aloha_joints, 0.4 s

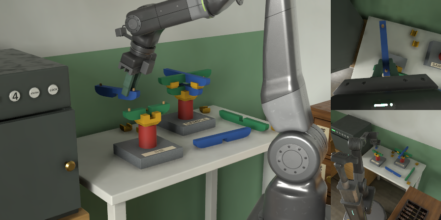R joints 2 18 88 -2 52 5, 560 -90 979, 37 -4 -93, -11 -99 0, 17. Torso joints 326. Base. Camera -103 1054 1310, 41 -87 -28, -90 -43 -1
[0.037, 0.315, 1.533, -0.037, 0.909, 0.087, 0.15, 0.326, 0.000, 0.000, 0.000]

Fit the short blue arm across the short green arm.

[-0.035, 0.195, 1.685, -0.207, 0.922, 0.541, 0.00, 0.326, 0.000, 0.000, 0.000]
